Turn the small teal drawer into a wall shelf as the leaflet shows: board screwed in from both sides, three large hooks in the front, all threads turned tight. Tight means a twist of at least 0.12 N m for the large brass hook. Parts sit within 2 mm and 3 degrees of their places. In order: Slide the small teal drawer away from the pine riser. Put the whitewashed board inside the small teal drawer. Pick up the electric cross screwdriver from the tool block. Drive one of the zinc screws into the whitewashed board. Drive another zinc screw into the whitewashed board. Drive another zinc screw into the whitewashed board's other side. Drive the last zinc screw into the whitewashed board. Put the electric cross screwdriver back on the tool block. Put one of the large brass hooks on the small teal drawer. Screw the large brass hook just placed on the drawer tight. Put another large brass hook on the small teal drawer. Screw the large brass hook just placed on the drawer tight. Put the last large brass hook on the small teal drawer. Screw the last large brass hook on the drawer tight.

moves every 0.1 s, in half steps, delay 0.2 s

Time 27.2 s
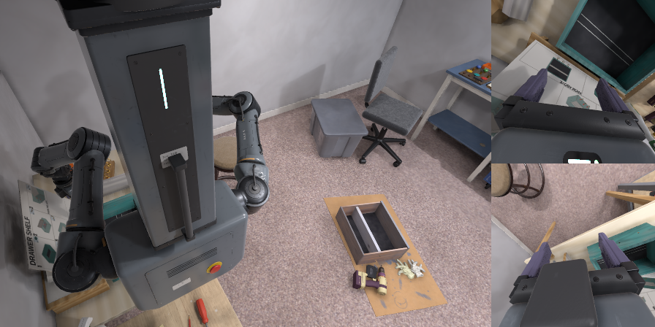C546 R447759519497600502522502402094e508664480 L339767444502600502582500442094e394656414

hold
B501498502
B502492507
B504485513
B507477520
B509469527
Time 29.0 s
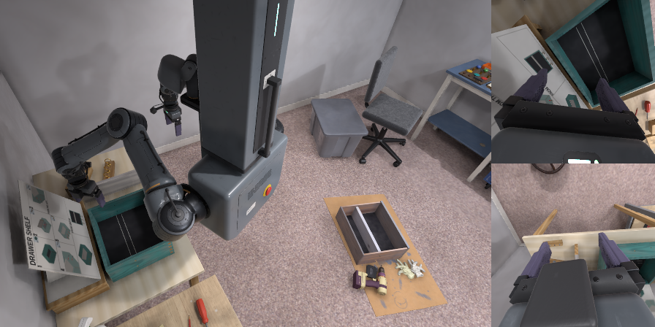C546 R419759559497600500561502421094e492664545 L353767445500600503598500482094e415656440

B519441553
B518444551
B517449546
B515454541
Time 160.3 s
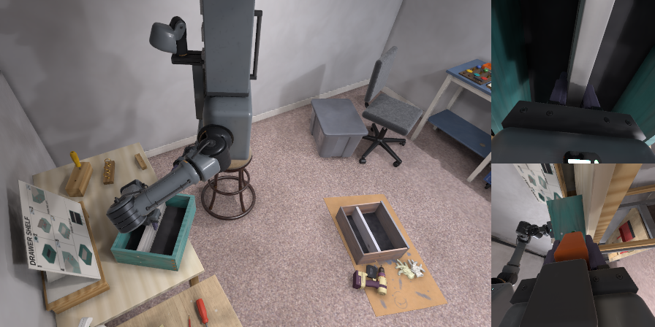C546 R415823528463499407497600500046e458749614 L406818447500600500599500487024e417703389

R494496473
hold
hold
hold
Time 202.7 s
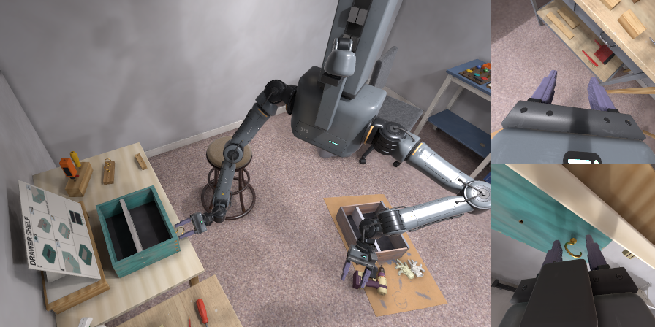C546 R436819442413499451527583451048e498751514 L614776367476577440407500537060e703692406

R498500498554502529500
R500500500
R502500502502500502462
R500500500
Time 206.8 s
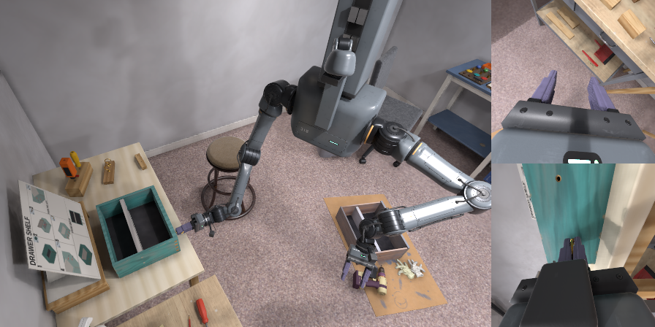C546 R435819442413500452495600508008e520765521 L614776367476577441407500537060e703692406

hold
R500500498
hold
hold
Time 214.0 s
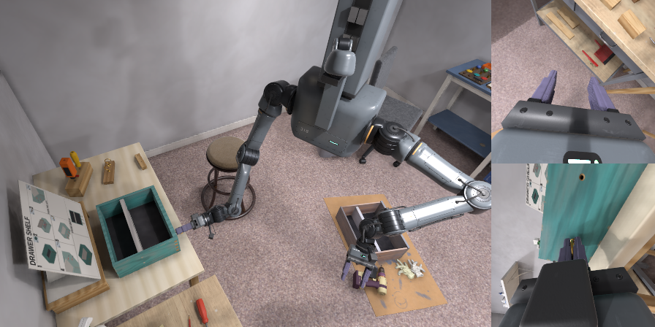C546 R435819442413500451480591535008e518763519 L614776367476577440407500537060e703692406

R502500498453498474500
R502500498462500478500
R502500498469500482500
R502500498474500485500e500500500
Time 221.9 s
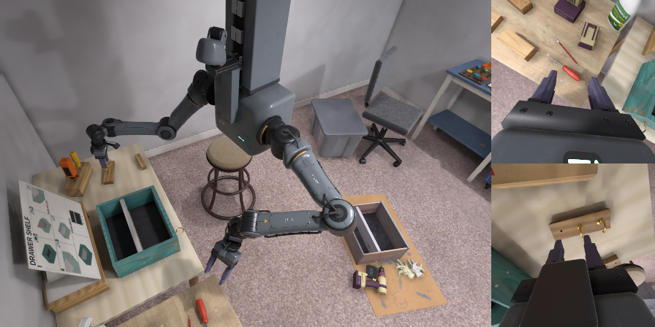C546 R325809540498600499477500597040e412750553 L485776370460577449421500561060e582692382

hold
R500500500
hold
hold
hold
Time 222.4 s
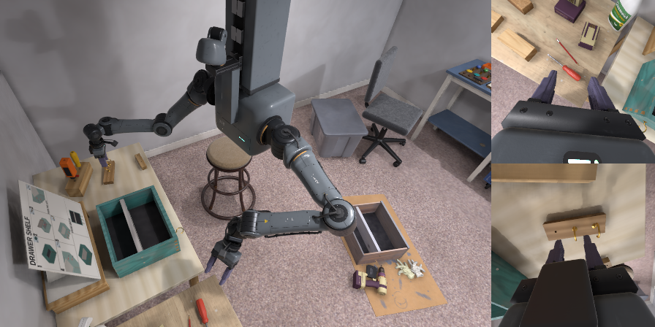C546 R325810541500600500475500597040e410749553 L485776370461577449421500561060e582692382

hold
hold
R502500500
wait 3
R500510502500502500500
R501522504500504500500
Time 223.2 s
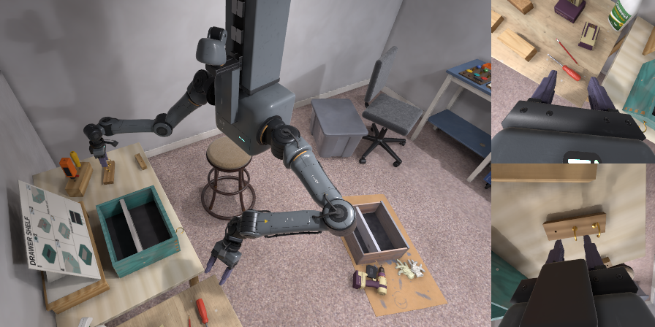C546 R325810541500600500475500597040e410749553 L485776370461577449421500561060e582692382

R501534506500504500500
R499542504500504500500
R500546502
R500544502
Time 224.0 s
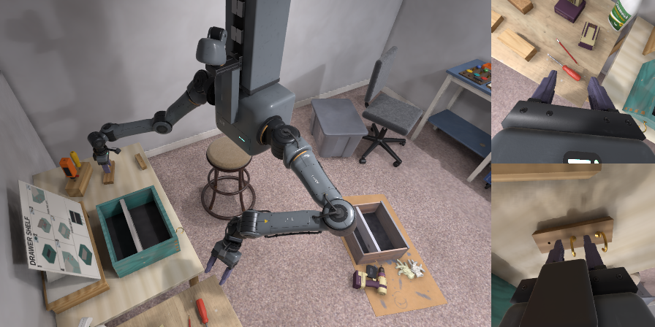C546 R325824542500600500478500598040e409748557 L485776370461577449421500561060e582692382

hold
R500500500500500500460
hold
hold
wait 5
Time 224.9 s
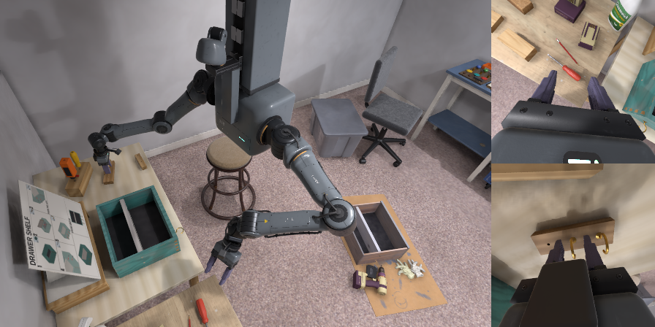C546 R325825542500600500478500598040e409748557 L485776370461577449421500561060e582692382

hold
hold
hold
hold
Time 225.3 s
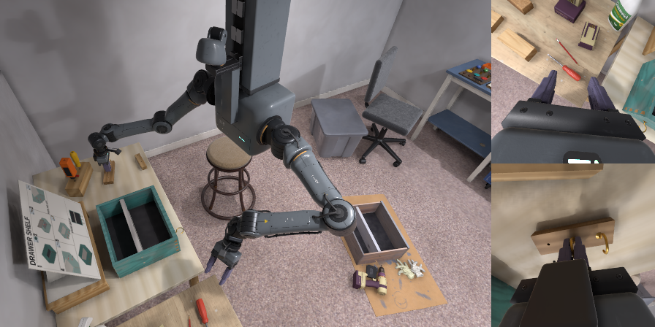C546 R325825542500600500478500598008e409748557 L485776370461577449421500561060e582692382

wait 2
R500492498
R500484498
R500466498500500502500
R500450500499500504500
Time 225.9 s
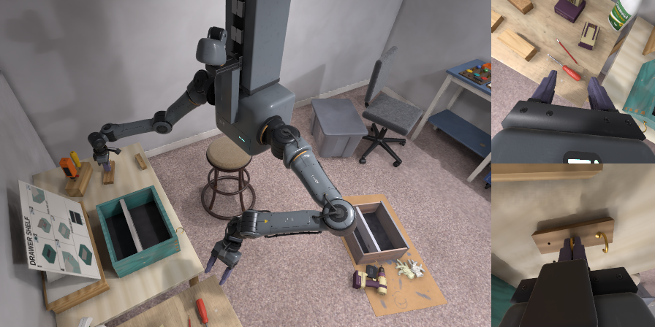C546 R325823542500600500478500598007e409748557 L485776370461577449421500561060e582692382

R496434499498500517500
R490424500497500531500e546538504
R488424503498502546500
R484424502496502556500
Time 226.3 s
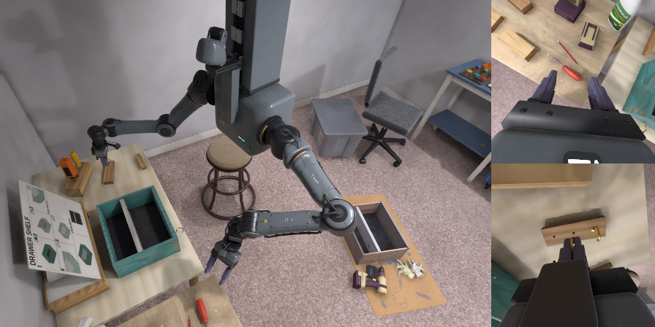C546 R324811542490599499478499598007e414752556 L485776370461577449421500561060e582692382

R487428499494500557500
R487432497494498555500
R489448496495498542500
R495468497496498528500
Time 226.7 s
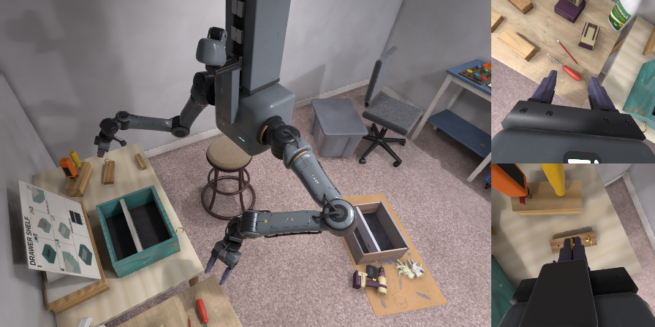C546 R321794542451587497481493598007e428761566 L485776370461577449421500561060e582692382

R497484497497498515500
hold
R498498498500500502500
R500500500
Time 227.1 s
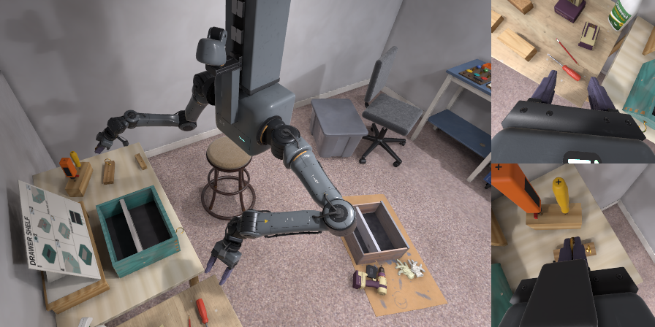C546 R320788542436577494481492598007e435761579 L485776370461577449421500561060e582692382

hold
B499501501
B496503505
B489507513
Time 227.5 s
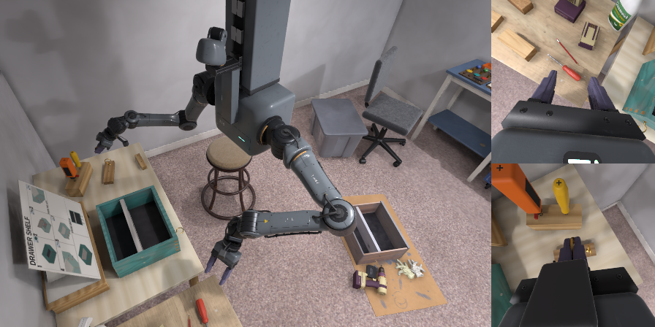C546 R320788541436577494481491598007e436761579 L485776370461577449421500561060e582692383

B481511523
B473516532
B465520540
B459523547
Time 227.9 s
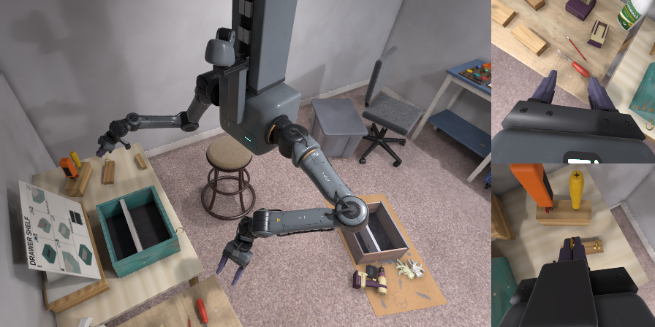C546 R326788532436577491476491597007e438761577 L500776369463577447418500557060e592692386

B454526553
B449528559
B445530564
B442531567
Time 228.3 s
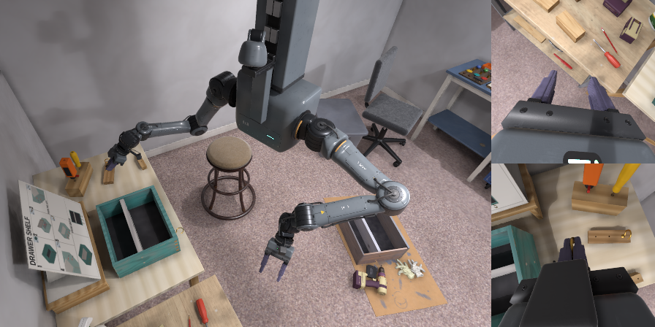C546 R347788508438577482462491592007e450761570 L543776373472577442410500544060e630692403

B441531567
B441532568
B442531567
B444530565
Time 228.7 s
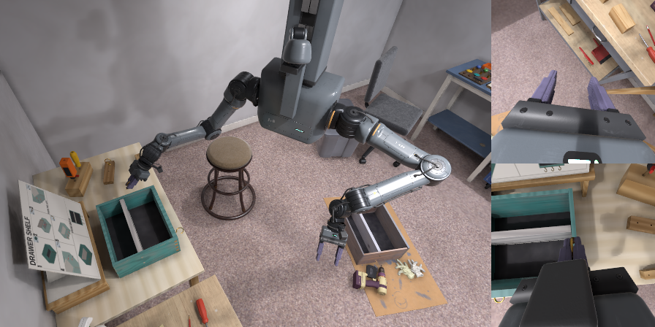C546 R380788481444577469444491582007e468761562 L601776390484577438403500524060e678692436

B447529562
B452527557
B457524550
B463521543
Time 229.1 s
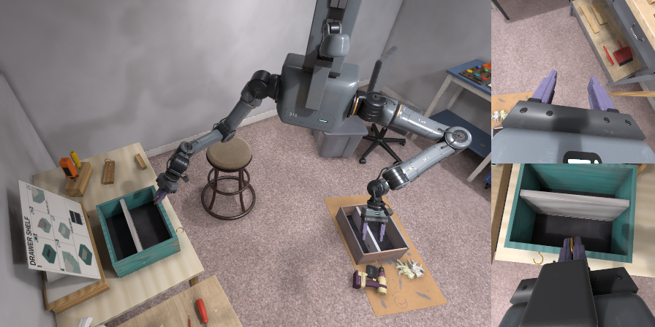C546 R417788461451577459428491569007e487761559 L651776416497577436400500504060e718692478

B469518536
B477514528
R498498498 B485509519
B492504509
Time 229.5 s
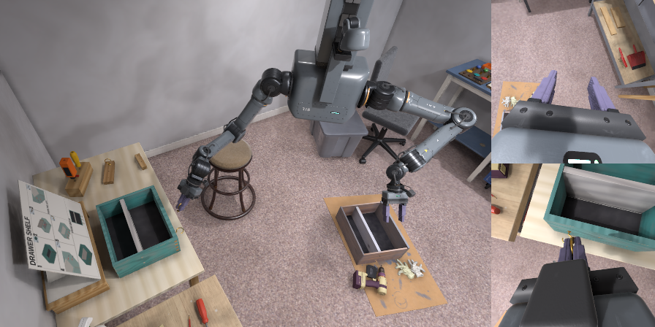C546 R442788453457577453420491559007e500761559 L680776438505577436400500492060e740692510

hold
hold
hold
hold
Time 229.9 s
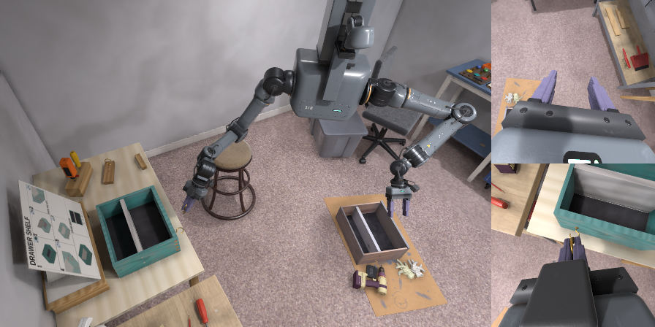C546 R446788452458577452419491557007e503761559 L685776443507577436401500489060e745692519

hold
R500500500500498502500
R498502502504492509500
R495506505510482518500
R491510506517466531500
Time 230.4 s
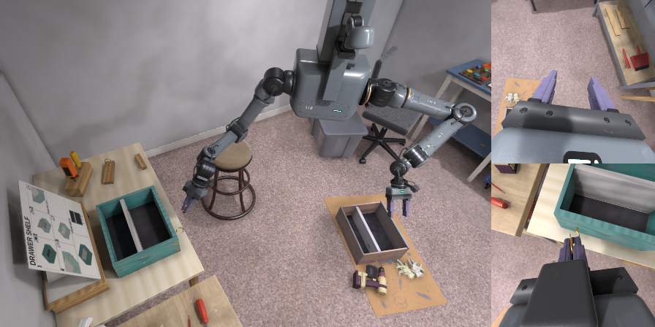C546 R447788452458576451418491557007e503761559 L685776443507577436401500489060e745692519

R491514506524454544500
R490516510530448553500
R490518510533448556500
R490518510535448556500
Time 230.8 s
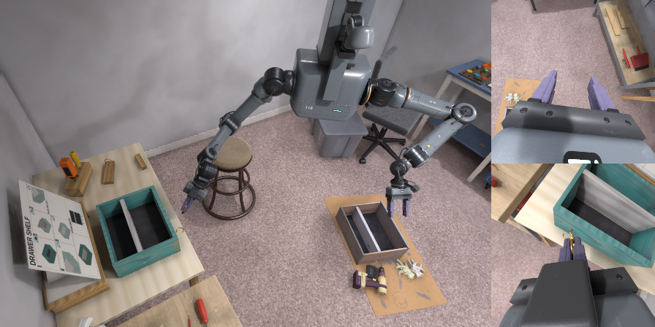C546 R445790453452572450413464533007e491753567 L685776443507577436401500489060e745692519

R490518510539450557500
R488518511542452558500
R488518511542454558500
R489518513544456558500
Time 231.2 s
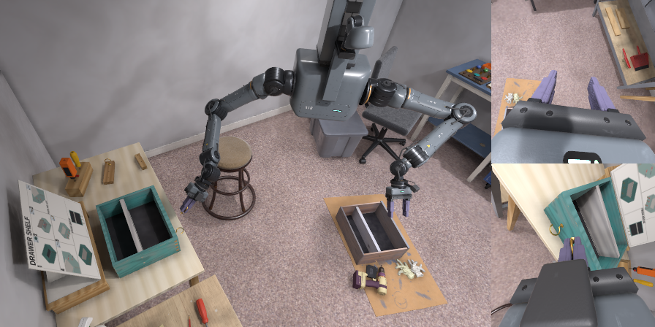C546 R443794455442563448434427485007e474734571 L685776443507577436401500489060e745692519

R490518512546460559500
R490518510546462559500
R490518510548464559500
R489518513552466560500
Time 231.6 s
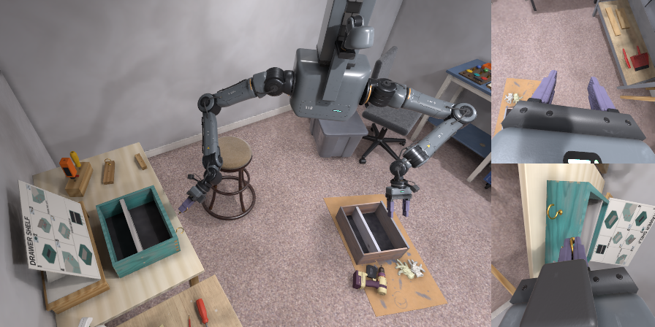C546 R440798458434553447483420443007e468724565 L685776443507577436401500489060e745692519

R490518512553468562500
R492518512554470560500
R492518510556472559500
R490516510557476561500
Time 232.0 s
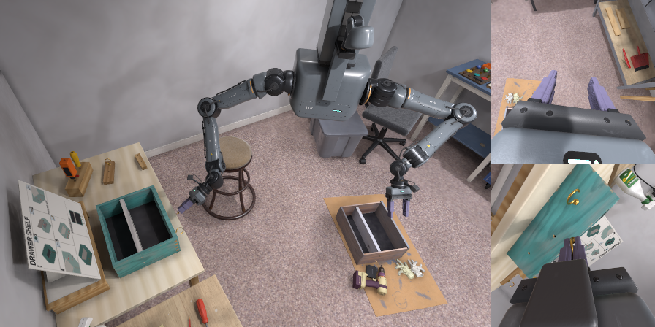C546 R437802460426541446533452419007e468725558 L685776443507577436401500489060e745692519

R490518512557478561500
R490518512559482561500
R490516512561484560500
R492516510562486558500
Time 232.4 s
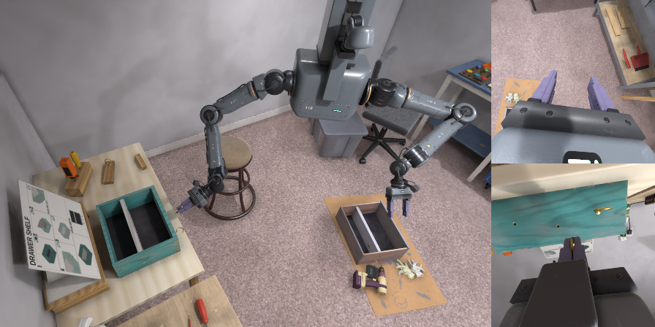C546 R436806463421529447558511419007e472730552 L685776443507577436401500489060e745692519

R490518512562490558500
R490518512562492558500
R492516512564494557500
R490514512561498554500
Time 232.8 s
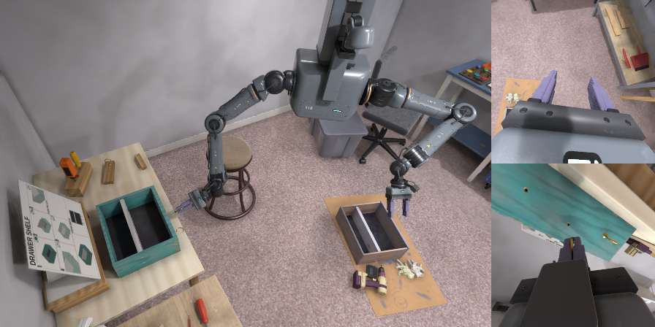C546 R433809465416516448547570445007e477736544 L685776443507577436401500489060e745692519

R492516512556500549500e528516467
R495512507543502536500e517504467
R495504503528502523500e507498478
R497502503513500511500
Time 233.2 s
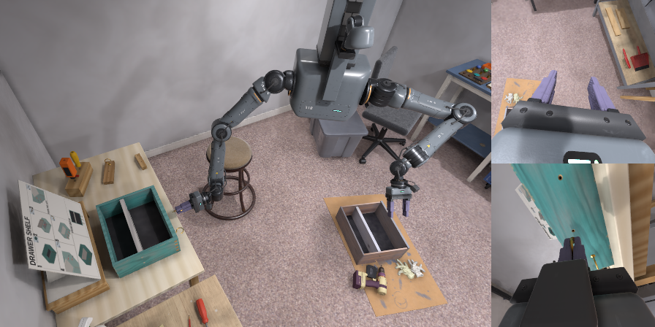C546 R431813468413502450508599491007e485741536 L685776443507577436401500489060e745692519

hold
hold
hold
hold
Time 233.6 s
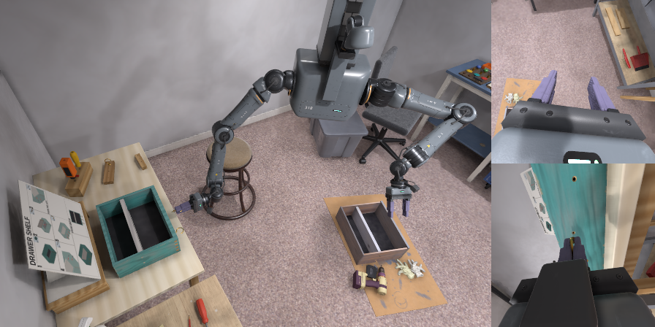C546 R431814469413500451500600500007e485741534 L685776443507577436401500489060e745692519

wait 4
R498502500
hold
hold
hold
R498500498502500500500
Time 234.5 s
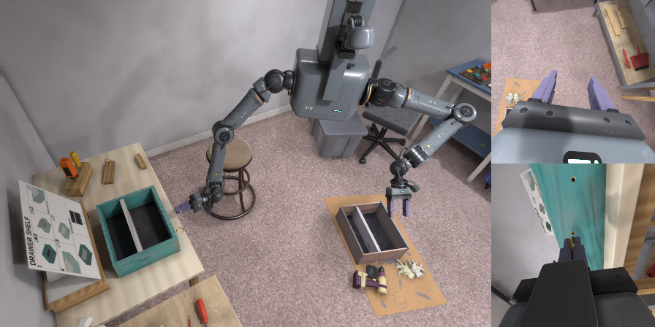C546 R431814469413500451500600500007e486741535 L685776443507577436401500489060e745692519

R495500495e496494493
R490500490e498494490
R485500487500502500500e500496492
R485500489
R486500491
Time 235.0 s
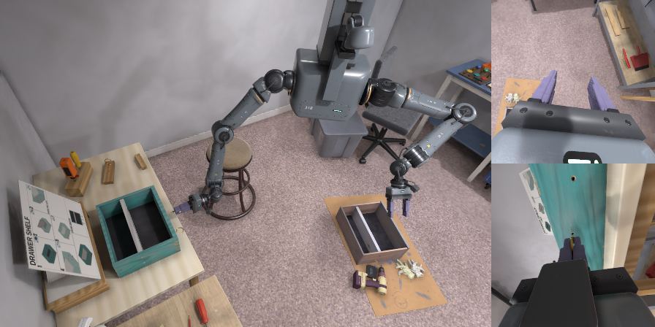C546 R429814467413500451500600500007e485740534 L685776443507577436401500489060e745692519

R488500492
R490502494
R492502493
R493500495
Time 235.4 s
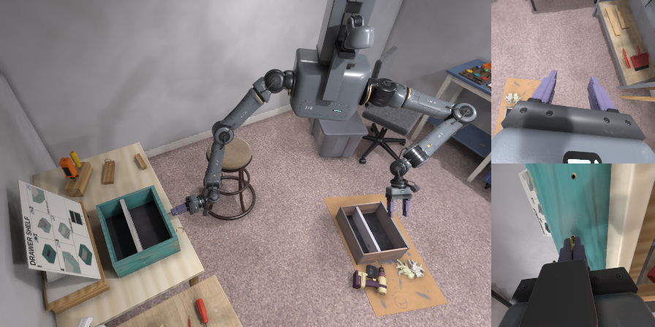C546 R426814465412500452500600500007e485740533 L685776443507577436401500489060e745692519

R493498497
R496500499
hold
hold
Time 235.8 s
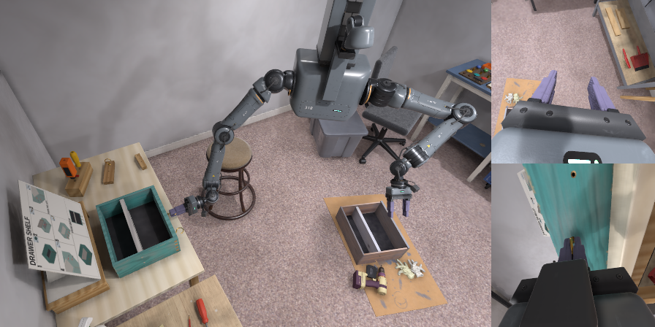C546 R425814464412501452501600500007e486741533 L685776443507577436401500489060e745692519

hold
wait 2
R498502498460500478500
R498502498421500456500
R498502500407500449500
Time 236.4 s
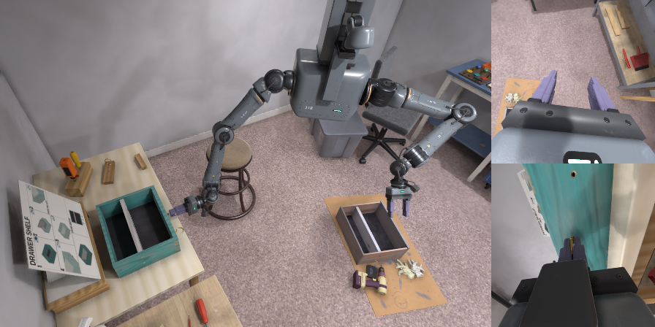C546 R424814464412500452507599488007e486742534 L685776443507577436401500489060e745692519

R498504500404500447500
R498504500404500446500
R498506498406500445500
R500506498406500447500
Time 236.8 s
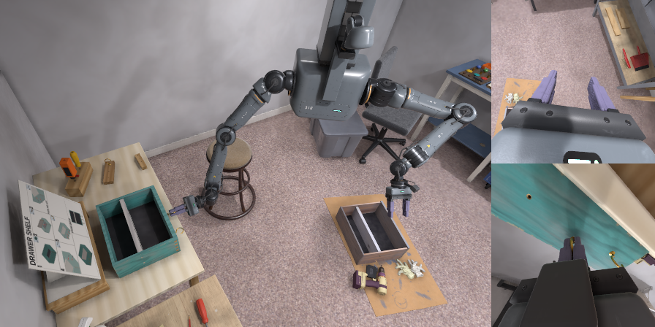C546 R424813464412500452537565433007e489746536 L685776443507577436401500489060e745692519

R500506498406500447500
R500506498404500446500
R502506498404500446500
R501506496406500447500
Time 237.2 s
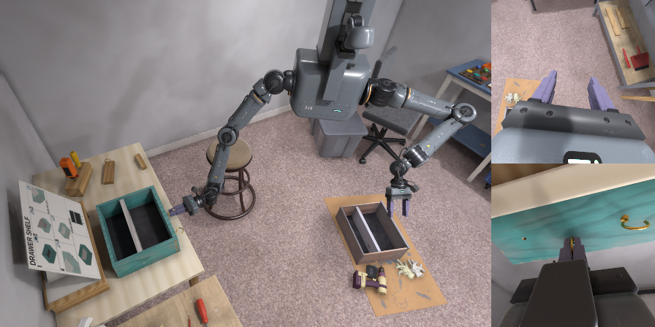C546 R424813464413500451548487413007e492750539 L685776443507577436401500489060e745692519

R501506496406500447500
R503506495404500446500
R503506495404500446500e515510501
R503504495406500445500
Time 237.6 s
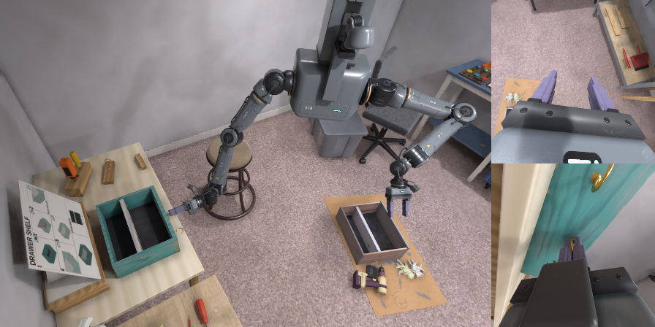C546 R424814465412500452523412458007e498754541 L685776443507577436401500489060e745692519

R503504495406500445500
R503502495404500446500
R503502495404500447500
R503500497404500447500
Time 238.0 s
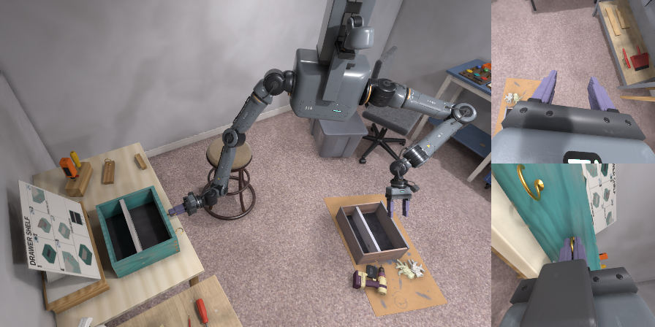C546 R424814464412500452483406529007e500756542 L685776443507577436401500489060e745692519

R503500497404500446500
R502498498404500446500
R502498500404500447500
R502498500404500447500e512504499
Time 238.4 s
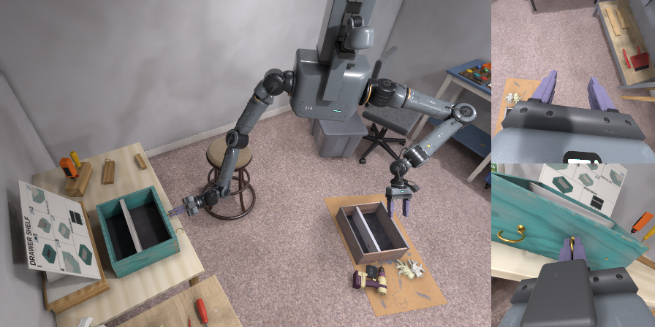C546 R424814464413501451457452577007e503758542 L685776443507577436401500489060e745692519

R502496500404500447500
R500498500404500447500
R500498500404502446500
R500498502404502446500
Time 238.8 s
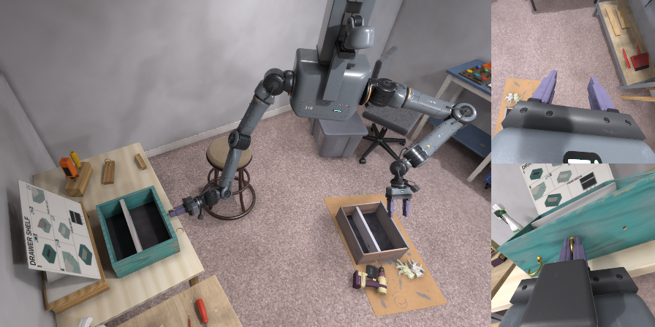C546 R424814464413500451454533582007e506760542 L685776443507577436401500489060e745692519

R498498502406500447500
R498498502407500449500
R498500502412502452500
R498500502446502469500
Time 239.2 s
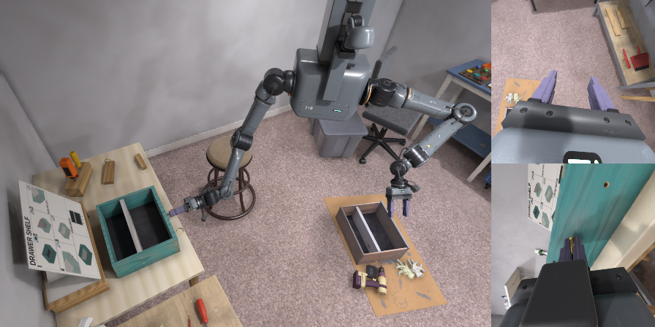C546 R424814464413501451482593533007e510762544 L685776443507577436401500489060e745692519

R499502504483502489500
hold
hold
hold
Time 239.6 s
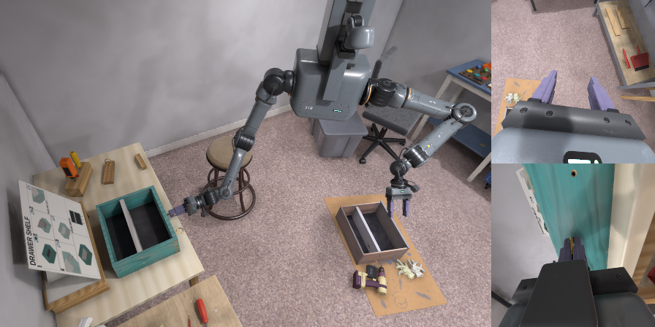C546 R424814463413501451500600500007e513763545 L685776443507577436401500489060e745692519

R499502504500500502540
hold
hold
hold
hold
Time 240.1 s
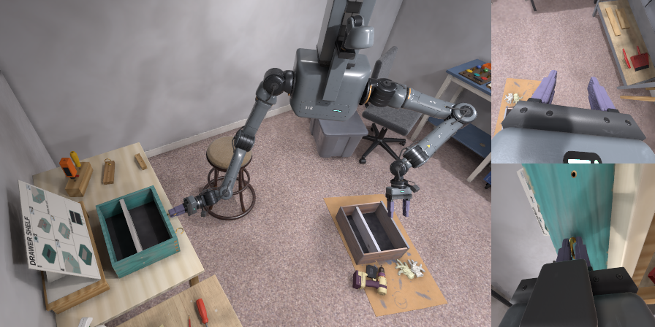C546 R424814464413500451500600500020e513763545 L685776443507577436401500489060e745692519

hold
hold
hold
R500500498523500511500
R500500498561500534500e480492494
